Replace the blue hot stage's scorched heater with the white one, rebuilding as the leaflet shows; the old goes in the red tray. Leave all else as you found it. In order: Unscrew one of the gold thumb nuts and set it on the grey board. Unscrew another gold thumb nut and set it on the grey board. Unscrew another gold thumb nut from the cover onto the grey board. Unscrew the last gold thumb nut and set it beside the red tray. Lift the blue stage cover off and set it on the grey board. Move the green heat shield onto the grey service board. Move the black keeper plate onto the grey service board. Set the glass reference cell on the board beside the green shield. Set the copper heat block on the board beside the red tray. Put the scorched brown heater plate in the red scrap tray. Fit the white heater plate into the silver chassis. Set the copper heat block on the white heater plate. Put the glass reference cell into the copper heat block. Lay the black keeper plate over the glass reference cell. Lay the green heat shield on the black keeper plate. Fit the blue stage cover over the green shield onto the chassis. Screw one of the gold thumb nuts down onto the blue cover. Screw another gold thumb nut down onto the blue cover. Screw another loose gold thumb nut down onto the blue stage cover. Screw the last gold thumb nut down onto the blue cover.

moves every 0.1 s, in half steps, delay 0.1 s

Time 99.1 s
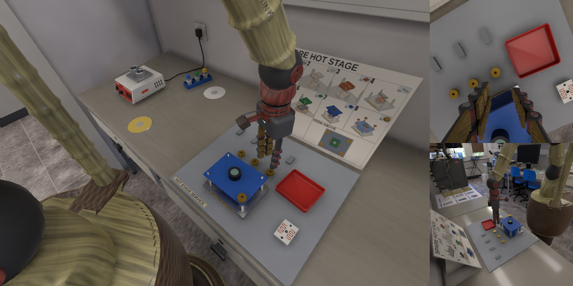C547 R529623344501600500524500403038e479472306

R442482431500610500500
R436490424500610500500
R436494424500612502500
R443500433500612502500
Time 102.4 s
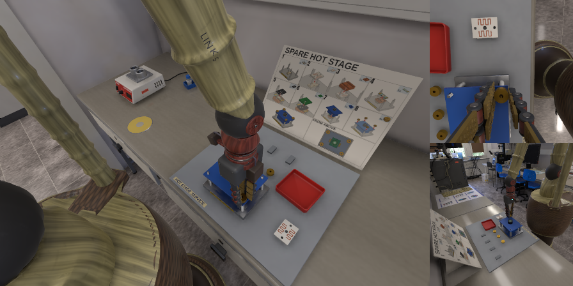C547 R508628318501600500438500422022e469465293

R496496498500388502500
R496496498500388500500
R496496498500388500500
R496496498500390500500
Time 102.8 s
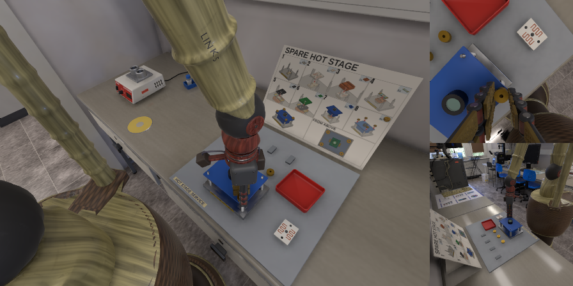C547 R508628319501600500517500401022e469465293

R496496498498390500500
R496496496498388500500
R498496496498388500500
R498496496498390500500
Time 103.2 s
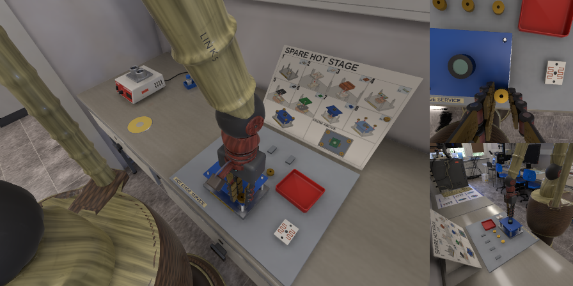C547 R508628319500600500584500446022e469465293

R498496496500390500500
R498496498500390500500
R498496498498388500500
R498496498498388500500
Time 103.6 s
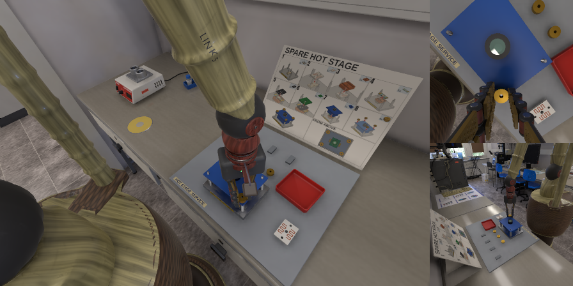C547 R508628319500600501597500526022e469465293

R498496498498390498500
R498496498500390498500
R498496498500388500500
R498496498500390500500
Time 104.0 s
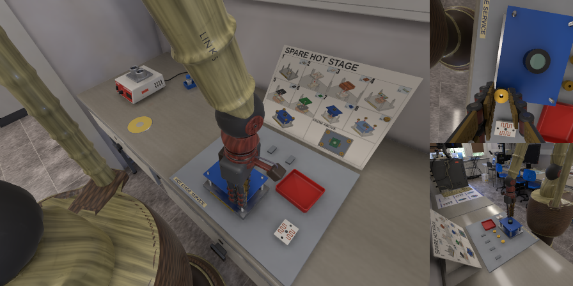C547 R508628319500600500546500589022e469465293

R498496498500390500500
R498496500500414500500
R498496500500458500500
hold
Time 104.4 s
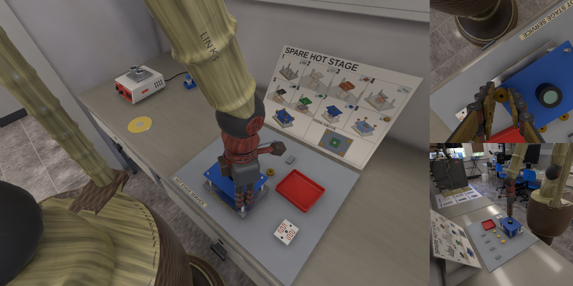C547 R508628319500600500472500596022e469465293

hold
R498496500500502500510
R498496500500508500509
R498496500500524500500
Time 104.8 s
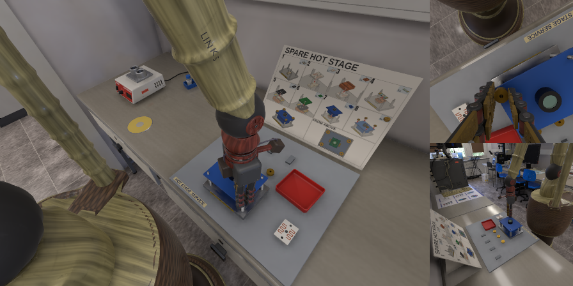C547 R508628319500600500468500595022e469465293

R500496500500544498500
R498498498500576500500
R498498498500604500500
R498496498500616500500
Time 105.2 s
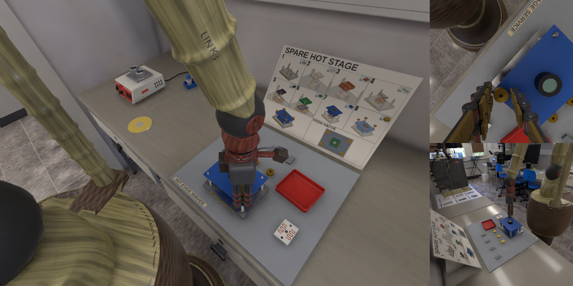C547 R508628319500600500512500599031e469465293

R498496498500618500500
R498496498500620500500
R498498498500620500500
R498498498500618498500
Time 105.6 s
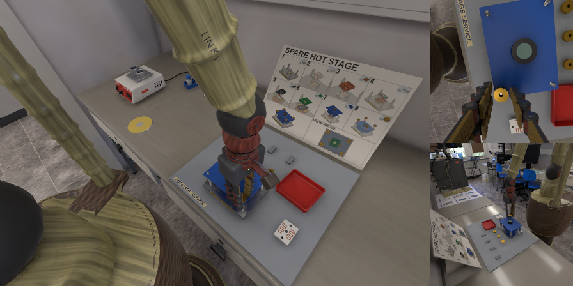C547 R508628319500600500585500553031e469465293

R498498498500618500500
R496496498500618500500
R498496498500620500500
R498496498500620500500
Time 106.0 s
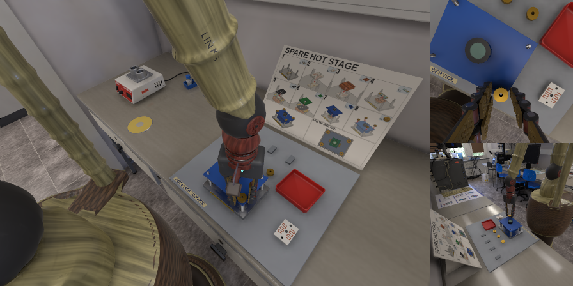C547 R508628318500600500595500468031e469465293

R498496498500618500500
R496498498500618500500
R496498500500618500500
R496496500500618500500
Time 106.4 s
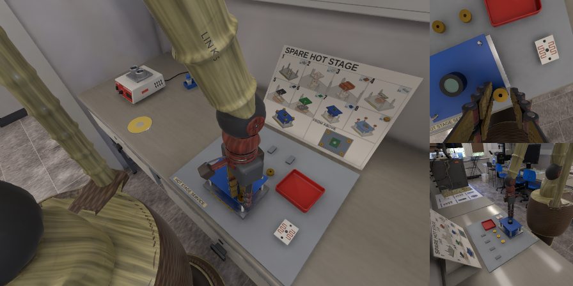C547 R508628318500600500534500406031e469465293

R498496498500620500500
R498498498500620500500
R496498500500618498500
R496496500500618498500
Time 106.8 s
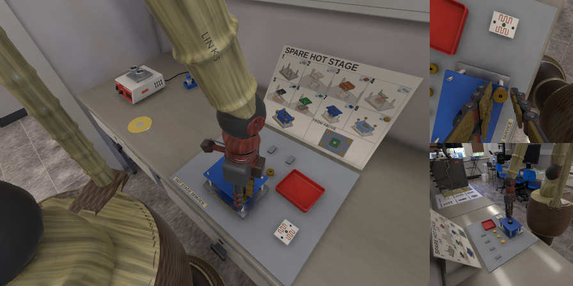C547 R508628318500600500448500415031e469465293

R496496500500618500500
R498496500500618500500
R498498500500610500500
R498498498500570500500
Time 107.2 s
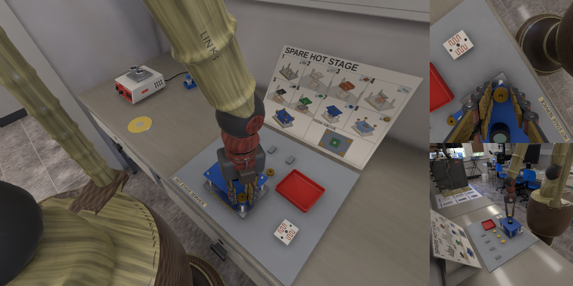C547 R508628319500600500401500486031e469465293

R498496498500526498500
hold
hold
R498498498500496500489
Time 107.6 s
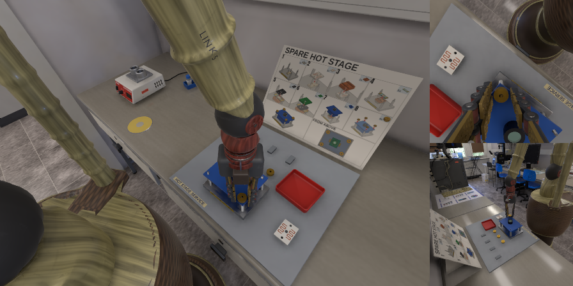C547 R508628319500600500400500507031e469465293

R498498498500494500500
R498498498500492500500
R496496500500486500500
R496496500500478500500
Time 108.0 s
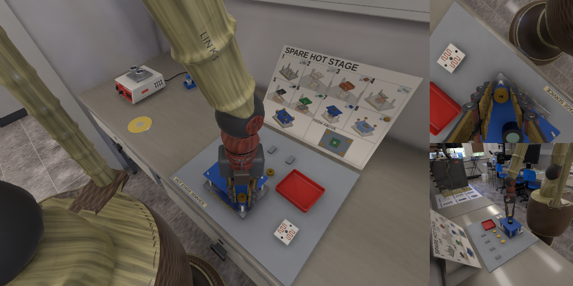C547 R508628318500600500400500502031e469465293

R498496498500464500500
R498496498500432500500
R498496498500400500500
R498496498500384500500
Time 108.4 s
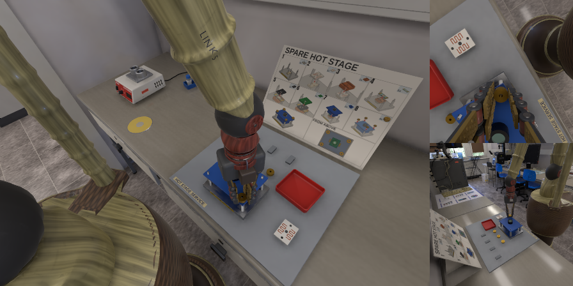C547 R508628319500600500407500463023e469465293

R498496498500380500500
R498496498500380500500
R498496498500382500500
R498496498500382500500
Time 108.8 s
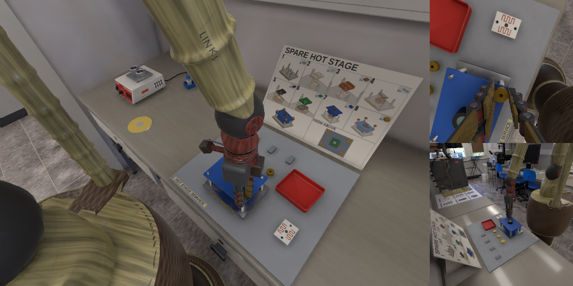C547 R508628318501600500471500404023e469465293

R498496498500382500500
R498496498498382500500
R498498498498380500500
R498498498500380500500
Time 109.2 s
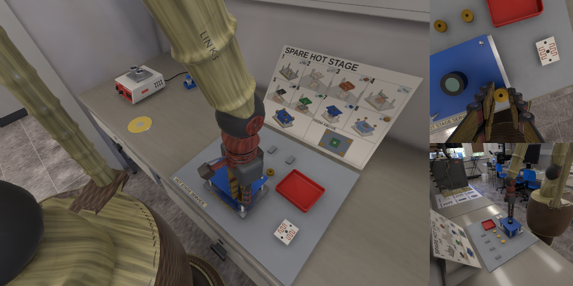C547 R508628319501600500556500417023e469465293

R498498498500382500500
R498498498498382500500
R498498498498380500500
R496498498500380500500
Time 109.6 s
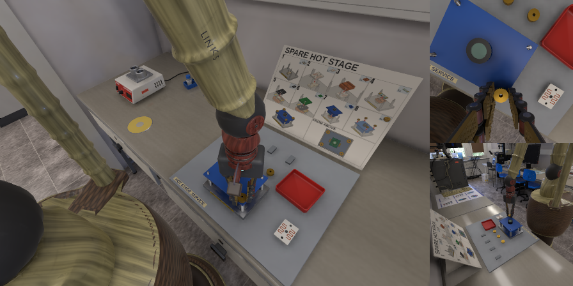C547 R508628319500600500600500492023e469465293

R496498498500382500500
R496498498500382500500
R496498498498382500500
R496498498498382498500
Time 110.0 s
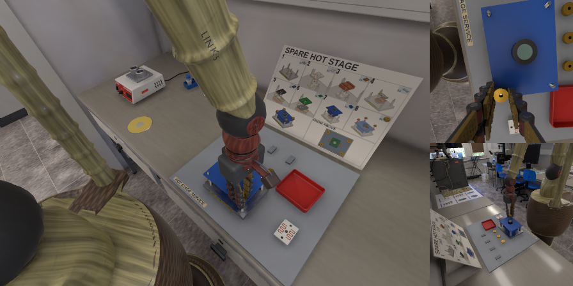C547 R508628319500600501569500572023e469465293

R496496498500380500500
R498496498500380500500
R498498498500390500500
R498498498500432500500
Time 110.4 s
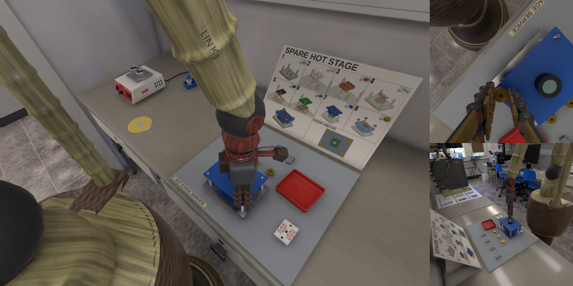C547 R508628319500600500488500599023e469465293

R498498498500474500500
hold
hold
R498498498500504500508
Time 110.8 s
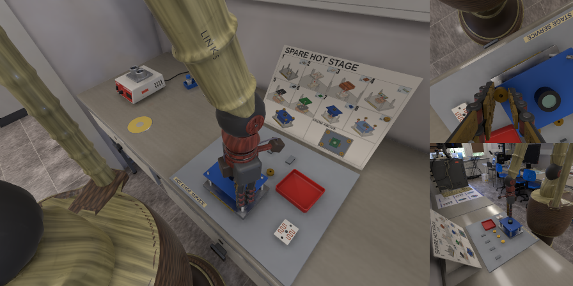C547 R508628319500600500467500594023e469465293

R498498498500510500500
R498498498500524498500
R498498498500544498500
R498496500500576500500
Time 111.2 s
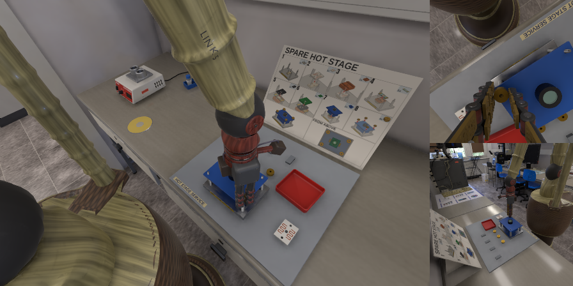C547 R508628319500600500480500598027e469465293

R498496500500604500500
R498496500500616500500
R498496498500620500500
R500496498500620500500
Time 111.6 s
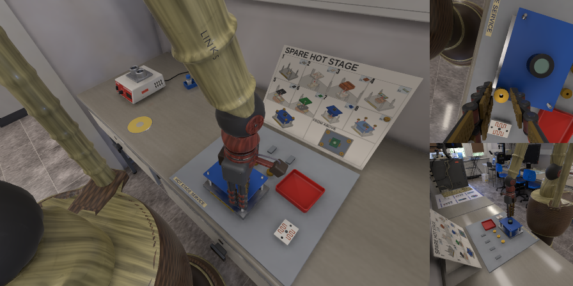C547 R508628319500600500554500584031e469465293

R500498498500618500500
R498498498500618500500
R496498498500620500500
R496496498500620500500
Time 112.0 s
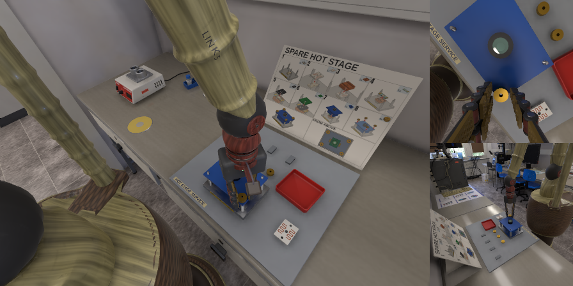C547 R508628319500600500599500511031e469465293

R498496498500618500500
R498496498500618498500
R498498498500620500500
R496498500500620500500
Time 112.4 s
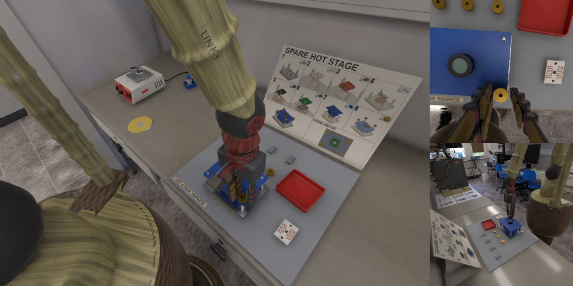C547 R508628318500600500571500429031e469465293

R496496500500618500500
R496496498500618500500
R498496498500618500500
R498498500500620500500
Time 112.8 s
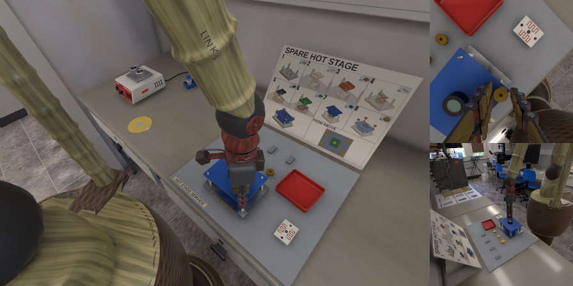C547 R508628318500600500489500401031e469465293

R498498500500620500500
R496496500500618498500
R496496500500618498500
R496496498500618500500
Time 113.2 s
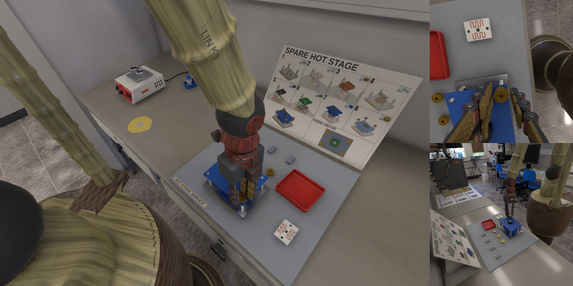C547 R508628319500600500416500446031e469465293

R498496498500612500500
R500498500500570500500
R498498500500524498500
hold
